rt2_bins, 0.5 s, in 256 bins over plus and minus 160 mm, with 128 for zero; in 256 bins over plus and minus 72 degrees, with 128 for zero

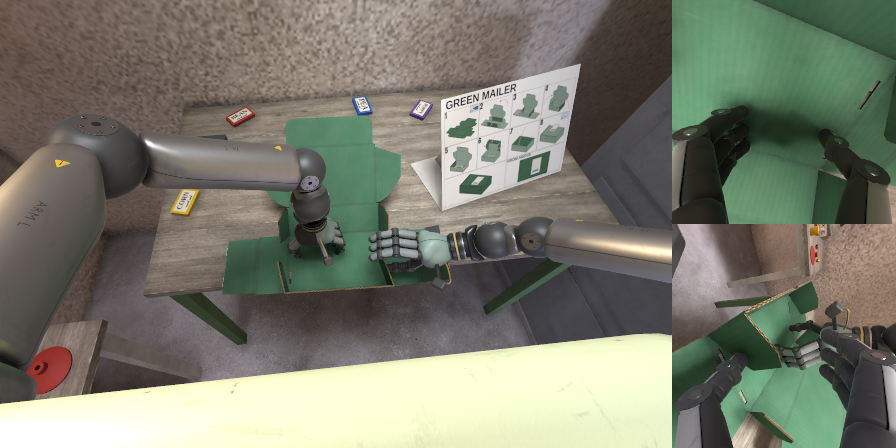R 415 -148 888, 12 90 -43, 10 42 90, 85, tips 0 -53 145, 23 50 147, 0 50 146, -23 50 146. L 491 4 821, 8 -1 -100, -21 98 -2, 79, tips 0 49 145, 23 -47 146, 0 -48 146, -23 -48 146. Base. Head -6 58. Camera 118 -9 1539, 52 -5 -85, -10 -99 0

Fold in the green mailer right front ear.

0 122 145 128 131 131 134 86 128 129 127 128 128 128 128 128 128 128 128 128 128 128 128 128 128 128 85 128 128 128 128 127 128 128 128 128 128 128 128 128 128 128 128 128
